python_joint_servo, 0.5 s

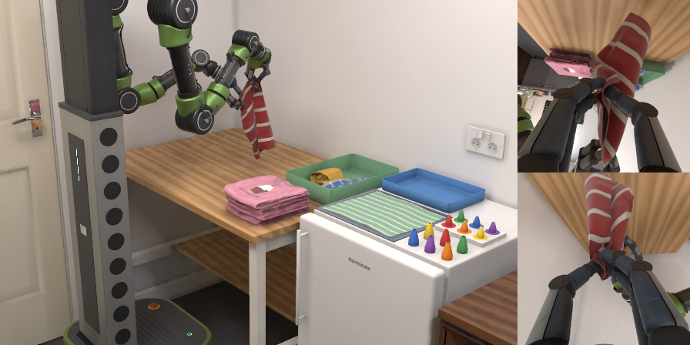R joints -12 7 131 6 -80 -146, 538 -51 370, 23 51 -83, -97 19 -16, 0, tips 0 -8 145, 12 3 147, -12 3 147. L joints -4 0 115 32 -67 -153, 515 30 269, 0 -74 -67, 100 4 -5, 0, tips 0 7 145, 12 -6 147, -12 -4 147. Torso joints 746. Base. Camera -1126 -2222 956, 58 75 -33, 79 -61 0
right.servo_j([-0.204, 0.115, 2.278, 0.102, -1.388, -2.540])
right.gripper.move(0.000)
right.move_thumb(0.000, -0.008, 0.145)
right.move_index(0.012, 0.003, 0.147)
right.move_middle(-0.012, 0.003, 0.147)
left.servo_j([-0.078, -0.003, 2.007, 0.559, -1.169, -2.672])
left.gripper.move(0.000)
left.move_thumb(0.000, 0.007, 0.145)
left.move_index(0.012, -0.006, 0.147)
left.move_middle(-0.012, -0.004, 0.147)
torso.move(0.746)
base.move(0.000, 0.000, 0.000)

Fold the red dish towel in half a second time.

right.servo_j([-0.263, 0.064, 2.329, 0.023, -1.408, -2.577])
right.move_thumb(0.000, 0.024, 0.123)
right.move_index(0.012, -0.024, 0.130)
right.move_middle(-0.012, -0.024, 0.130)
left.servo_j([-0.106, -0.047, 2.153, 0.405, -1.241, -2.681])
left.move_thumb(0.000, -0.026, 0.123)
left.move_index(0.012, 0.022, 0.131)
left.move_middle(-0.012, 0.022, 0.131)
